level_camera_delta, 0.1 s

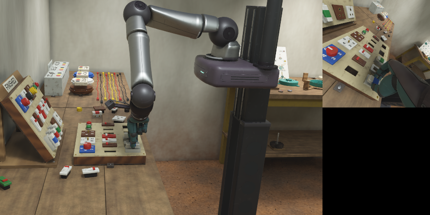R -74 490 1185, 0 100 0, -16 0 99, 13, tips 13 32 124, 18 60 125, 1 60 124, -10 43 56, -22 42 51. Base. Camera 559, 2 28 96, 100 -6 0

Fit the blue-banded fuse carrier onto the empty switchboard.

R502502500500501499488t500499500i500499500m500499500r500500500l500500500 B500500500
